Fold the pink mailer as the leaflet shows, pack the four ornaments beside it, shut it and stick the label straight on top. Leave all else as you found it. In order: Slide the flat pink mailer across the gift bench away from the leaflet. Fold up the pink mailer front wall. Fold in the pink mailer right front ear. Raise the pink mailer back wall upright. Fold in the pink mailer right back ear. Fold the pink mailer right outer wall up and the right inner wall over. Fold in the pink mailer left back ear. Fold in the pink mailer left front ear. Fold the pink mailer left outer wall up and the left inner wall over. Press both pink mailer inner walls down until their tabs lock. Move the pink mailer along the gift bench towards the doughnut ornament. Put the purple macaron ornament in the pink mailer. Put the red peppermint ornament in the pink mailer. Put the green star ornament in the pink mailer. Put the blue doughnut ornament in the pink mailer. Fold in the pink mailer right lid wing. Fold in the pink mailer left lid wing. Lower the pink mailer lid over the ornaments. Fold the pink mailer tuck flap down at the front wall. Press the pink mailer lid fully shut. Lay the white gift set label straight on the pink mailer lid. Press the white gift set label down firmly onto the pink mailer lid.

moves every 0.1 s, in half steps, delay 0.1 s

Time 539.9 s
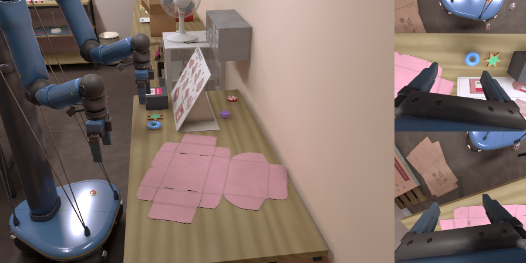C529 R417666501500600500505500600094e356630547 L440661597500600500505500600094e378624642

hold
B502499497
B507495491
B513490482
B519484473
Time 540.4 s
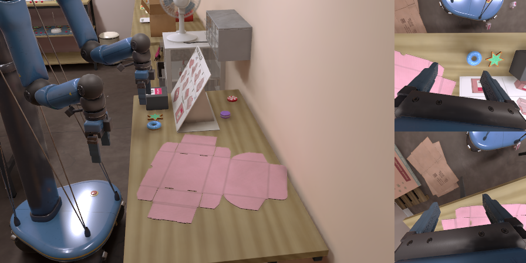C529 R417665500500600500506500600094e356630545 L441661595500600500506500600094e379624641

B525480465
B529477460
B531474456
B533472453
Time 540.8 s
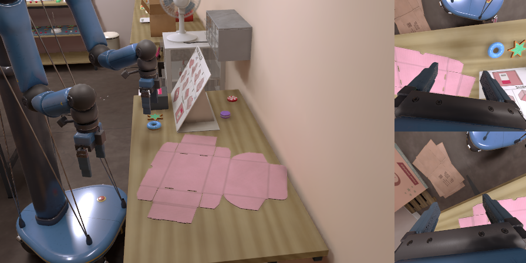C529 R415666479500600500518500598094e359631534 L450661571500600500518500598094e392624626

B533473452
B532474453
B530475456
B527478461
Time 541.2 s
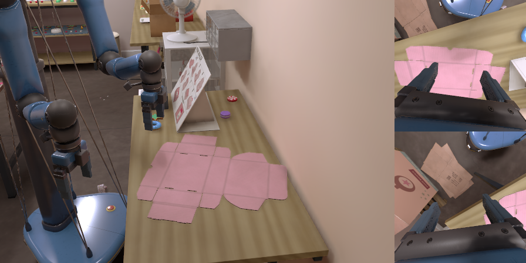C529 R408666454500600500532500595094e361630516 L456661540500600500532500595094e407624603

B523481467
B518486474
B512491483
B505496492
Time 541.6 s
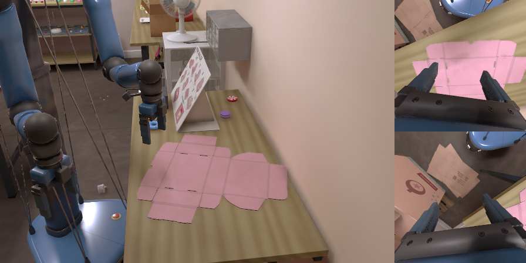C529 R402666438500600500541500591094e361630504 L458661519500600500541500591094e416624585

hold
hold
hold
hold
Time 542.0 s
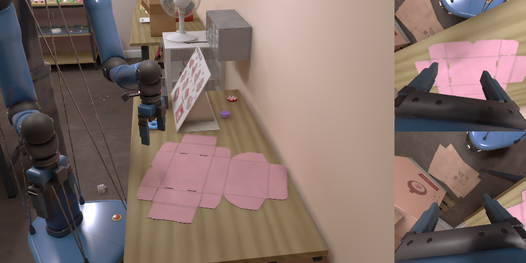C529 R401665438500600500541500591094e361630502 L458661518500600500541500591094e417624583

hold
hold
hold
hold
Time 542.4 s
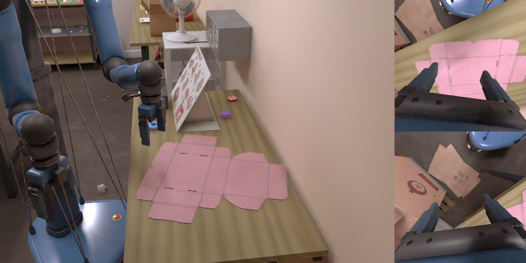C529 R401666437500600500541500591094e361630502 L458661518500600500541500591094e417624583

R541510516494488494460 L525514525501498497460
R584524529488476491460 L552530549500494496460
R601530533485472490460 L563536556500492496460
R602528535486470487500 L563534556502494495500
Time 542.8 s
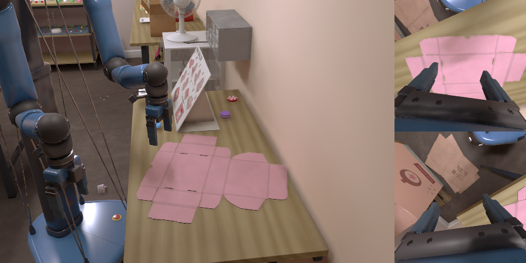C529 R413669441505600494531504595090e361631504 L465665525502600500539499592090e417625586

R601528533485470485460 L562534555502494495460
R598528533485470485460 L559534552502494495460
R598528533485470485460 L558534555502492495460
R601528533485470485460 L561534556502492495461
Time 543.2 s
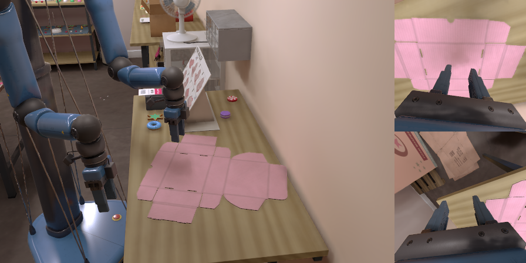C529 R435676449516598486509513599053e363631506 L479673537505600501534497594032e419626591

R601528533485470485460 L561534556502494495500
R601528533485468485469 L560534554502494495500
R600528532485468485500 L560534554502494495500
R598528533485470485500 L561534553502494495500
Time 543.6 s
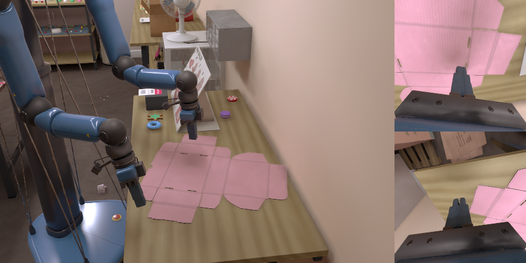C529 R457682456530593480488524596000e368630506 L492681549508600503529495596000e422626594

R598526533485470485500 L561534553502492495500
R599526534485470485500 L560532554502492495500
R601528533485470485500 L561532556502494495500
R601528533486470487500 L561534556502494495500
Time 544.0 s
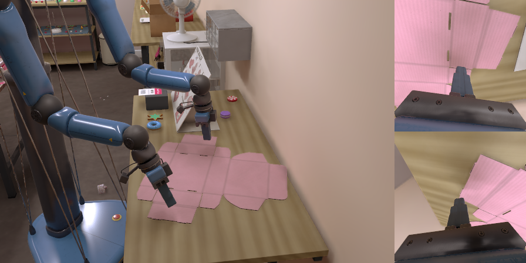C529 R476688462542588478472535589000e378628505 L504688560511599504524493597000e428625596

R601528533486470487500 L560534554502494495500
R593524531486472487500 L555530550502494495500
R554514518492484493500 L534518532
R517502506498494497500
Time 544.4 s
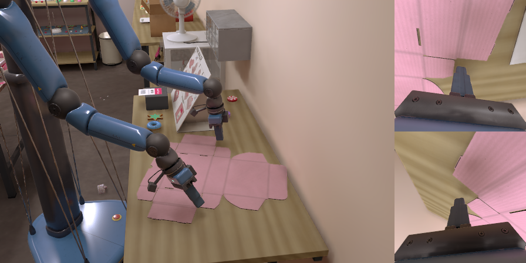C529 R499694470555581480457548576000e392622503 L518696572515599506519491598000e436621598

hold
L497496499
hold
hold
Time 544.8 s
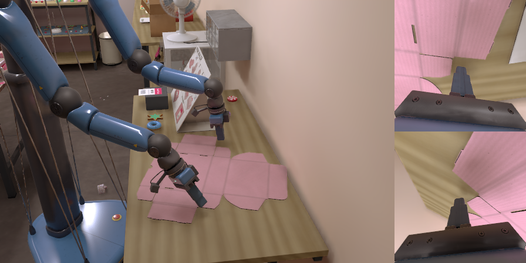C529 R499694470557580481456549576000e394621503 L518696573515599506519491598000e437621598

R503502501
R502502499
hold
hold
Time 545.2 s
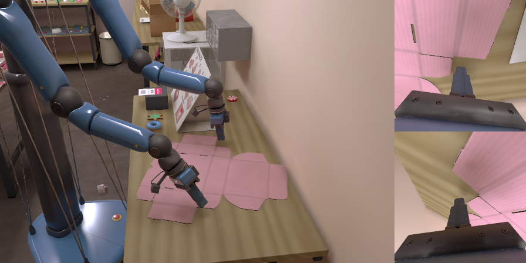C529 R500695470556580481456549576000e395621503 L519696573515599506519491598000e437621598

R500498500
hold
R501506502 L500506500
R501518502 L500518500
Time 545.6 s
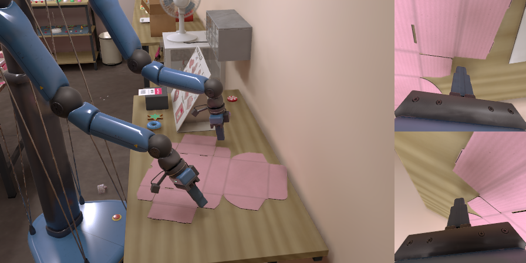C529 R500695470556580481456549576000e395620503 L519696573515599506519491598000e437621598

R498526501 L500526500
R498528501 L501526502
R492520502 L495520498
R480508504 L483510494
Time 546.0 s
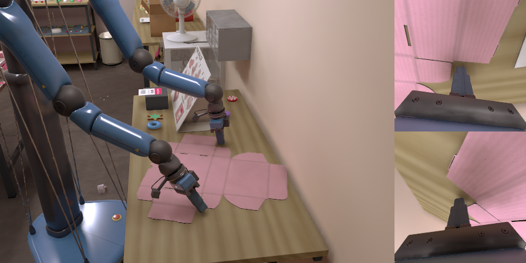C529 R500700470556580481456549576000e397619502 L519701573515599506519491598000e439620597

R466502496 L466502484
R459498475500498500500 L451498470499498498500
R455500461 L446498461499496498500
R456500458500498500500 L445500459
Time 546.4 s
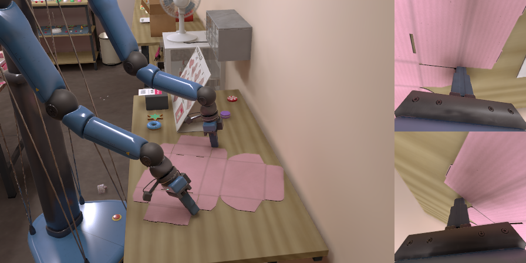C529 R492701467557580481456549575000e390623503 L511702568516599506518491598000e433623598

R456502458 L447500458501498502500
R456502458500496500500 L448500460
R456502458 L448500460500498500500
R456502458498498501500 L448500460498496501500
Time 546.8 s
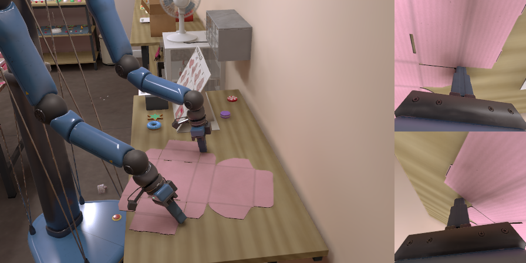C529 R483700458557580483454549574000e382626501 L499702559515599507516491598000e425626597

R456488474498496501500 L456486465
R459460504497492504500 L477460474
R454454532493488504500 L484456472497500499540
R436478554491482505500 L477472454496500500540
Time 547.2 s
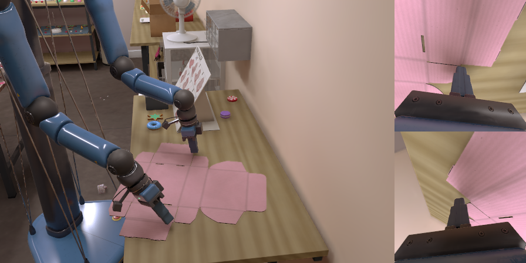C529 R473695455557580484450550571000e374628503 L491697552515599506515492599000e420627597

R422498561490480506500 L467490441497500502540
R419504561489478504500 L464496435496500500540
R419506561489478504500 L464498435494500501540
R419506561489478504500 L464498435494500501540
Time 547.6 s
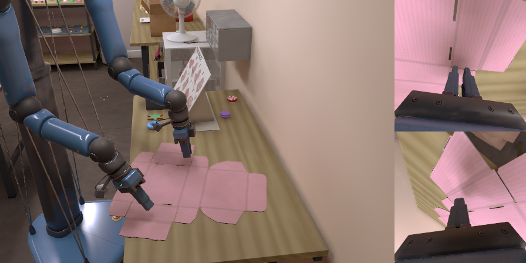C529 R456694468556581486438553558000e357632513 L484694539515599503515495599020e419627593

R419504561490478506500 L464498435494500501540
R419504563491478505500 L465500437496500500540
R420504562490478503500 L470512446497500502537
R419506561489478504500 L478532460497500502500
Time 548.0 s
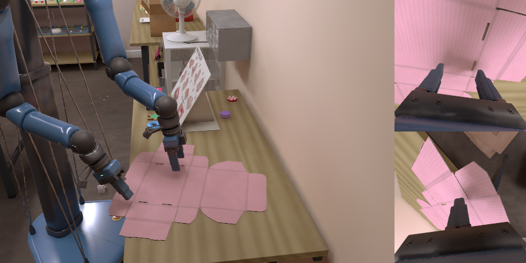C529 R438695482555582489427554542000e338630523 L476695525515599499515498599078e418625588

R421510560490478506500 L486542476
R426518560490478506500 L494536490
R447540552490476506500 L499524498
R482570537490476506500
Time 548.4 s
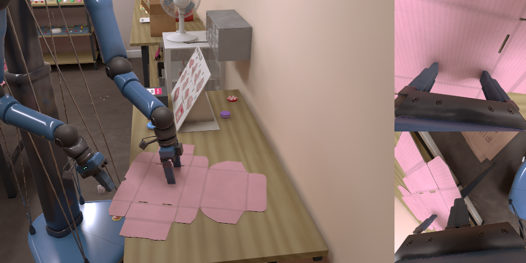C529 R421699495554584491419554524000e320625529 L474702520514599498515500599093e420624583

R504570520491482505500
R507536505
hold
R500498500500500500500
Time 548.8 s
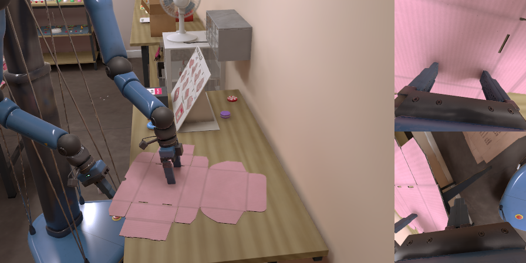C529 R420709499553585492416553513000e321625526 L474702520514599498515500599093e420623583

hold
R502500499
R514502501
R537504505
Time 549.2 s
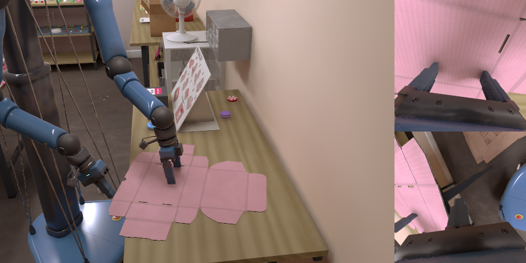C529 R420709499553585492416553512000e321625526 L474702520514599498515500599093e420623583

R541488505
R530460501
R521446497
R532442496
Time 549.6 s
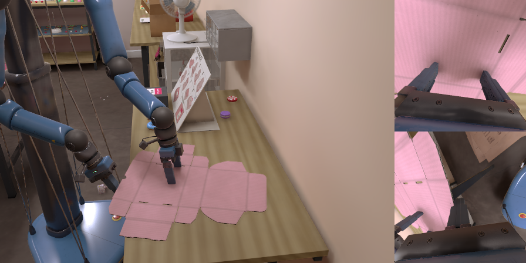C529 R427704500552585492416553512000e324627523 L474702520514599498515500599093e420623583

R545444495
R556450494
R562462493501500502500
R565474489501502506500
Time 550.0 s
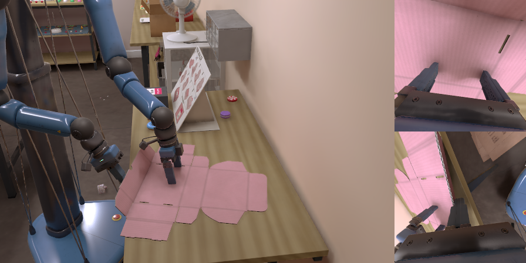C529 R434694499552585492416553512000e327628521 L474702520515599498514500599093e420623583

R563484490503500514500
R555492492504500523500
R549496493505500529500
R544498494505500529500
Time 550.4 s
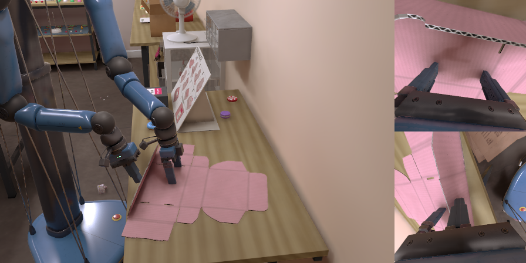C529 R445691497541591493410542514000e343631517 L474702520514599498513500599093e420623583

R536502494504500523500
R525510495
R519512497501500502500
R517514497
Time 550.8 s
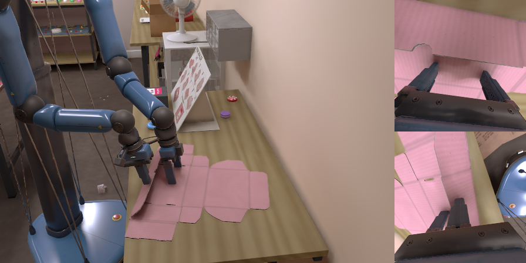C529 R453693496526597496404526514000e359632514 L474702520514599498514500599093e420623583

R514516497
R516520496
R516524496
R516528496
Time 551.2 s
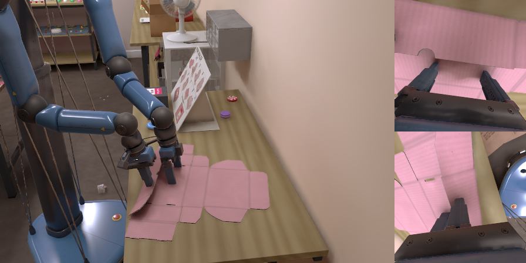C529 R455694496526597496404526514000e362631514 L474702520515599498514500599093e420623583

R514534497
R514538497
R513540495
hold
